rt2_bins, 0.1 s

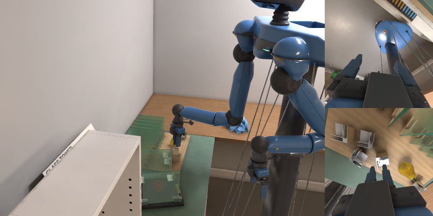R 379 -362 84, 0 0 -100, 38 -93 0, 22. L 118 216 177, -12 0 -99, 0 -100 0, 94. Base. Camera 708 1297 1060, -13 -91 -40, -99 13 2

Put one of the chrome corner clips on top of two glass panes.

0 128 128 120 127 130 128 196 128 128 128 128 128 128 0 128 128 128
